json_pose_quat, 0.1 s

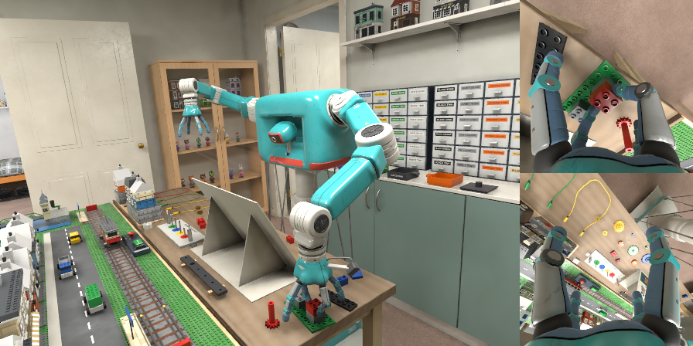R 332 -398 1153, 0 1 -100, 0 100 1, 126, tips 0 -73 123, 72 0 123, 0 72 123, -72 0 123. L 482 540 799, 0 1 -100, 17 98 1, 25, tips 0 20 122, 76 0 121, 0 -19 121, -76 0 122. Base. Camera 928 1028 1269, -54 -81 -22, -82 57 -8
{"right": {"position": [0.332, -0.398, 1.153], "rotation": [0.000, -0.001, 1.000, 0.005], "gripper": 0.126, "thumb": [0.000, -0.073, 0.123], "index": [0.072, 0.000, 0.123], "middle": [0.000, 0.072, 0.123], "ring": [-0.072, 0.000, 0.123]}, "left": {"position": [0.482, 0.540, 0.799], "rotation": [0.000, -0.087, -0.996, -0.003], "gripper": 0.025, "thumb": [0.000, 0.020, 0.122], "index": [0.076, 0.000, 0.121], "middle": [0.000, -0.019, 0.121], "ring": [-0.076, 0.000, 0.122]}, "base": [0.000, 0.000, 0.000]}

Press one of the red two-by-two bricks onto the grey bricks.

{"right": {"position": [0.333, -0.397, 1.153]}, "left": {"position": [0.480, 0.541, 0.799], "rotation": [0.003, -0.087, -0.996, -0.002], "gripper": 0.027, "thumb": [0.000, 0.021, 0.122], "middle": [0.000, -0.021, 0.121], "ring": [-0.076, 0.000, 0.121]}}
